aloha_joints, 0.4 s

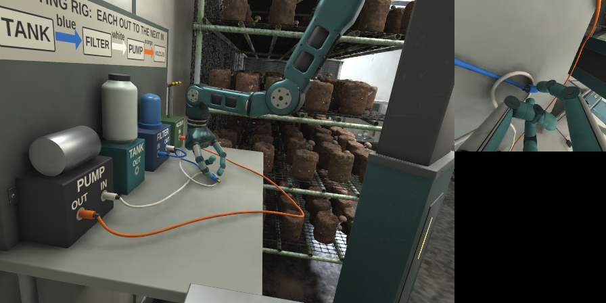R joints -22 15 77 0 -91 -157, 346 145 25, -63 1 -78, -78 1 63, 33, tips 0 30 106, 19 11 152, -19 11 152. Torso joints 811. Base. Camera -246 669 333, 69 -67 -28, -68 -73 9
[-0.380, 0.260, 1.346, -0.005, -1.591, -2.742, 0.22, 0.000, 0.030, 0.106, 0.019, 0.011, 0.152, -0.019, 0.011, 0.152, 0.811, 0.000, 0.000, 0.000]

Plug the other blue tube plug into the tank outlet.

[-0.385, 0.266, 1.295, -0.005, -1.545, -2.747, 0.22, 0.000, 0.029, 0.106, 0.019, 0.011, 0.152, -0.019, 0.011, 0.152, 0.811, 0.000, 0.000, 0.000]
